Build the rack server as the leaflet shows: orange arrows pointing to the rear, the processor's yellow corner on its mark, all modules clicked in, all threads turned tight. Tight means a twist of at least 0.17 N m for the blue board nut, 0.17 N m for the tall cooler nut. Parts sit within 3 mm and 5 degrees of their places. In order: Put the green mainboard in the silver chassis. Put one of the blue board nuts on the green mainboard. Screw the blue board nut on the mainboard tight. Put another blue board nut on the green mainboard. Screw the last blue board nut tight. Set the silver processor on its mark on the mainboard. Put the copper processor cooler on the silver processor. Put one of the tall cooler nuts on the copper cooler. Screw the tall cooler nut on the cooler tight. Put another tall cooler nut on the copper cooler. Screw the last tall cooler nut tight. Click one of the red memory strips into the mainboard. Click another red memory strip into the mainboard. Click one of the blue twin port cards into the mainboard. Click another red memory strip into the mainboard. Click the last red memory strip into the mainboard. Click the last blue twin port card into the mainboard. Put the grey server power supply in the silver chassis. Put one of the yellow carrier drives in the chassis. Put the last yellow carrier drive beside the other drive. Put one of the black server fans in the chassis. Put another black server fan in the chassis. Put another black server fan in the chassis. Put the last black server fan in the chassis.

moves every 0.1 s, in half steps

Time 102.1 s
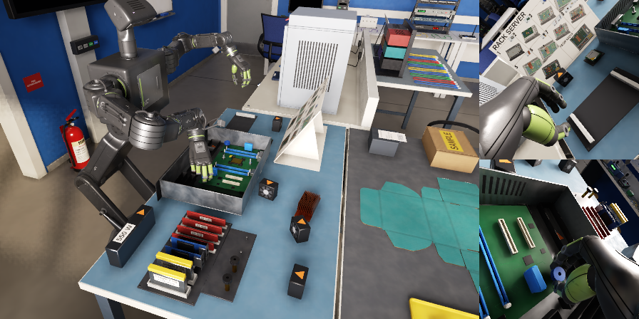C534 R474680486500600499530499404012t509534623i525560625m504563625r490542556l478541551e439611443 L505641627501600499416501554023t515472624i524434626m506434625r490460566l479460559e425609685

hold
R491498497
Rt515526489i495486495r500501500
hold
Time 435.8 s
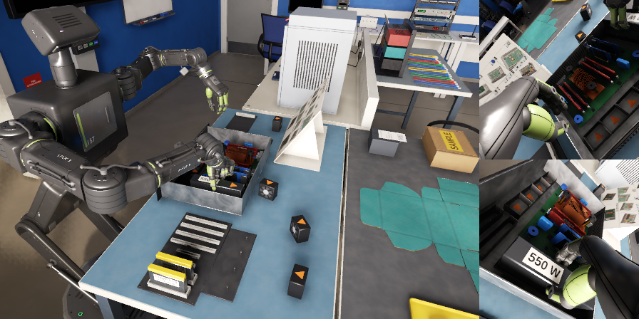C534 R486669462501600495528505596034t516522624i524571625m506571626r490543556l478542551e430616386 L481641548502600500416502554013t515467625i524439625m507439625r490460566l478461560e402609608

hold
R497496499t505539485i497479494m499480492
R497500499t507552472i496471489m499473487
R497506499t508554470i496470488m499472486
R497510499t508556468i496467487m499469485
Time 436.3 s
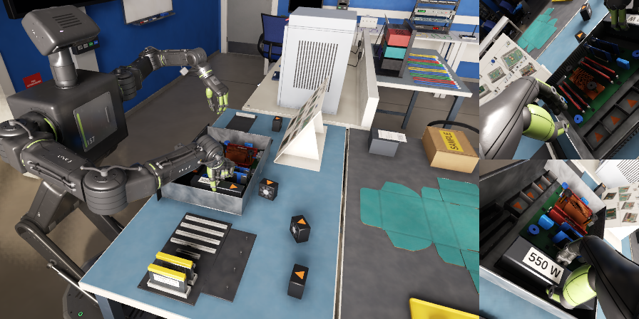C534 R486670462501600495528505596033t516523624i523571625m508571625r490543556l478542551e430617386 L481641548502600500416501554013t515467625i524439625m507439625r490460566l478461560e402609608

R497510499
R497512499
R497518497
R497524497
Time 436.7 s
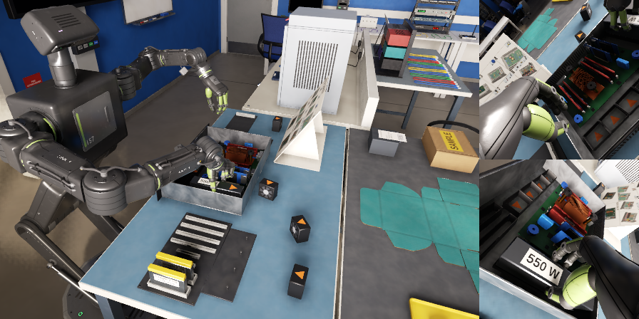C534 R486671462501600495529504596033t517520625i531567625m504568625r490543556l478542551e430618386 L481641548502600500416502554013t515467625i524439625m507439625r490460566l478461560e402609608

R497526497t507559466m500473486
R496528495i490473489m500473486
R494528495499498503500
hold
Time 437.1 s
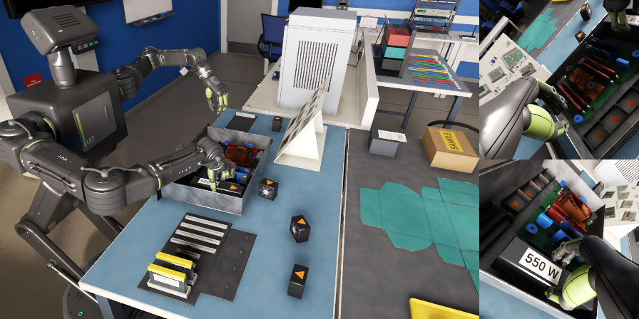C534 R487671462501600496530504595033t518519624i532567625m510567624r490543556l478542551e430618387 L481641548502600500416502554013t515467625i524439625m507439625r490460566l478461560e402609608

R490530495
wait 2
R490524495
R490518495
R490508495
R490498495
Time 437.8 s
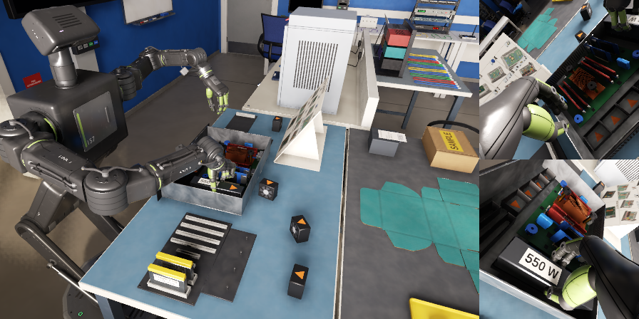C534 R487671462501600495529504595033t518519624i532567625m510567625r490543556l478542551e430618386 L481641549501600500416501554013t515467625i524439625m507439625r490460566l478461560e402609608

R490492495
R491488497
R491486497
R491484497
hold
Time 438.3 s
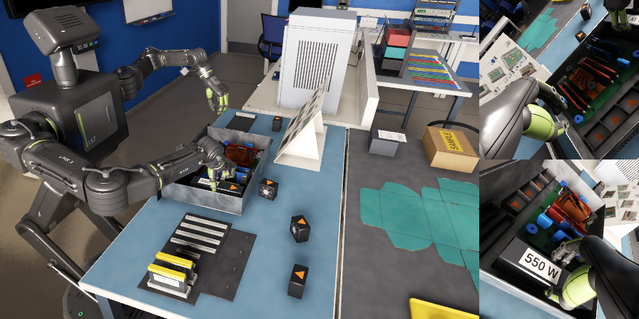C534 R487671462501600495529505595033t518520624i532568625m510568625r490543556l478542551e430618386 L481641548501600500416501554013t515467625i524439625m507439625r490460566l478461560e402609608

hold
R491490497t501534489i493486496m496485494
Rt500499500i500499500m500499500
Rt500498500i501502500m501502500
Rt501495499i502503499m502503499
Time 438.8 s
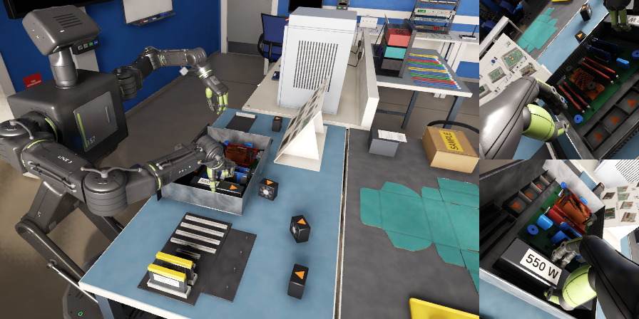C534 R486670462501600495529504596038t518518624i532571626m510571626r490543556l478542551e430618386 L481641548502600500416502554013t515467625i524439625m507439625r490460566l478461560e402609608

Rt500492499i499508499m500508499r500499502l500499501
Rt498495500i496508500m498509499r500500504l501497503
Rt498499501i493506501m496507500r500499504l500499504
Rt497502500i494501500m497500500r500498506l500499503
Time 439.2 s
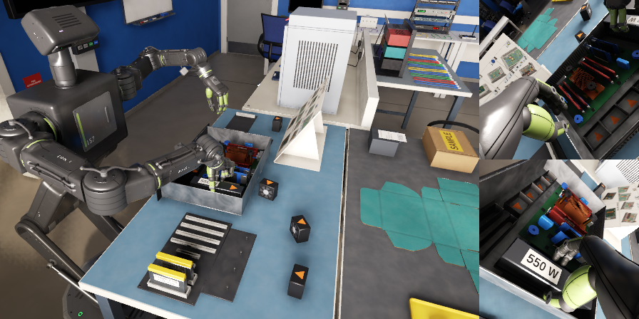C534 R486670462500600495528505596051t517514624i527579626m508580625r490542560l478540554e430617386 L481641548502600500416502554013t515467625i524439625m507439625r490460566l478461560e402609608

Rt497503500i496498500r500498505l500499506
R497500499t498503500i498498500m499497500r500499504
R497496499t500502500
R497490499r500500502
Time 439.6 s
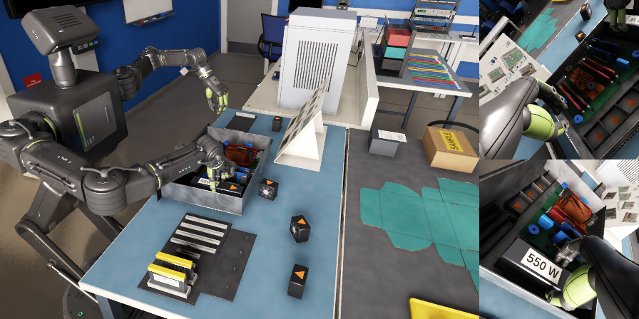C534 R486670462500600495528505596045t515517624i524577625m506577625r490540565l478539559e430618386 L481641548502600500416502554013t515467625i524439625m507439625r490460566l478461560e402609608

R497480499l501500501e503484501
R497472499
R497470499
R497478499
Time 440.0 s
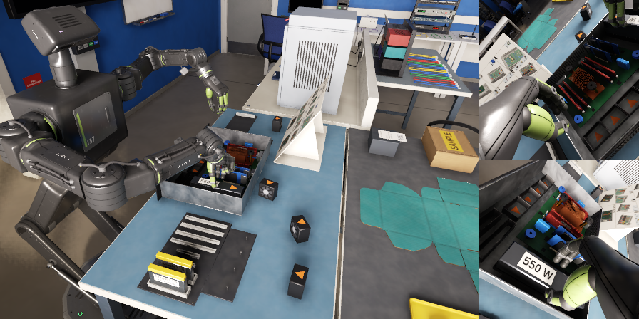C534 R486665462500600495528505596044t515517624i524577625m506577625r490540566l479539560e430614386 L481641548502600500416502554013t515467625i524439625m507439625r490460566l478461560e402609608

R497486499
hold
hold
hold
R494494489t500510500i500489500m500489500
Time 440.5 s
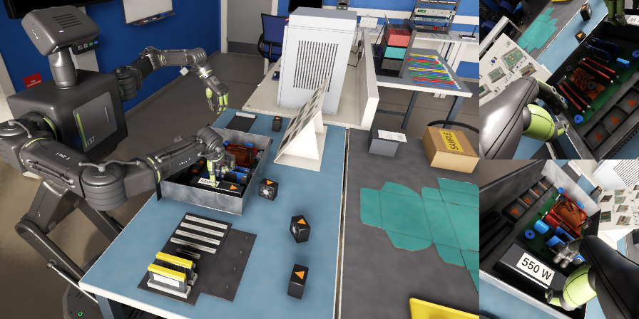C534 R486664462500600495528505596044t515517624i524577625m506576625r490540566l479539560e430614386 L481641548502600500416502554013t515467625i524439625m507439625r490460566l478461560e402609608

R490490476t501513498i499493499m500494499r500500499l500500499
R482488451502500499500t500503500i499496500m500497500r500500501l500501500
R478488429t500502500i500496500m500496500r500500501
R472492410502500499500t499499501m500497500r500500501e455498439
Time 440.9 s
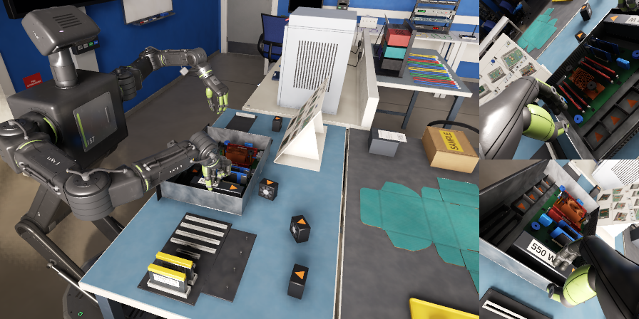C534 R483661450501600496528504596029t515525624i524569626m506569625r490540567l479539560e425614378 L481641548502600500416502554013t515467625i524439625m507439625r490460566l478461560e402609608

R469496401502500499500i500496500m500496500e446502435
R468500397503500501500t500505499i499496499m500497499r500500499e440506437
R468500397503500501500t503525492i498487496m499488496r500500497l500500498e438504442
R468502397503500501500t500501500i501500500m500499500r500500499l500499500
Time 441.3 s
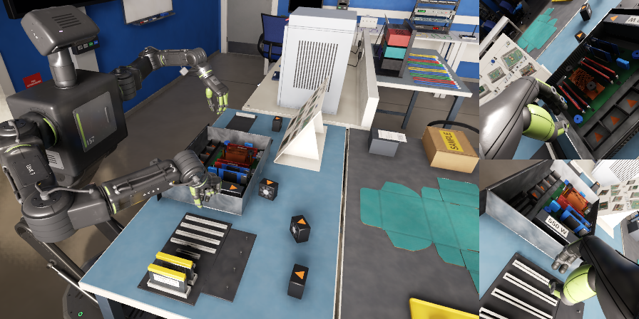C534 R476662427501600498528502596006t516538621i523559623m506561623r490540565l479540559e412614364 L481641548502600500416502554013t515467625i524439625m507439625r490460566l478461560e402609608

R469498396t501509498i500496499m500496499r500500499l500500499
R468500397502500499500t498487504i501507502m501506503r500500501l500500501
R468500397t499492502i500504501r500500501
R467500395503500501500e440500469
